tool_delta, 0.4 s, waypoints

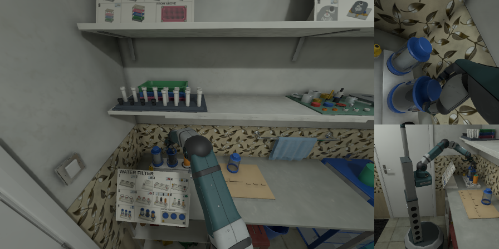R -122 650 735, 17 98 12, -60 0 80, 35, tips 15 12 124, 15 81 125, 7 44 74. Base. Camera 847, 0 50 86, 100 0 0

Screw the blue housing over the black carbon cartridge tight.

R500501500500500500479t501513499i501487499m500500499 B500500500
